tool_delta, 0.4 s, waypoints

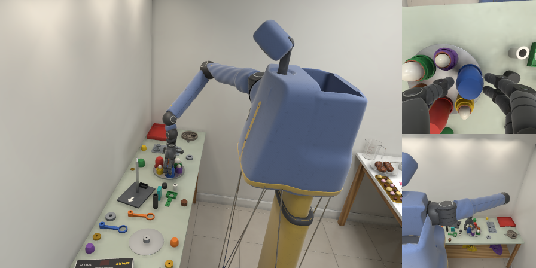R -115 1133 1677, -1 100 0, -21 0 -98, 64, tips 0 -44 176, 15 42 178, -15 42 178. Base. Camera 1979, 4 46 89, 100 -8 0

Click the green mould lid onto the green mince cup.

R499500489500500500502t500499500i500501500m500501500 B500500500
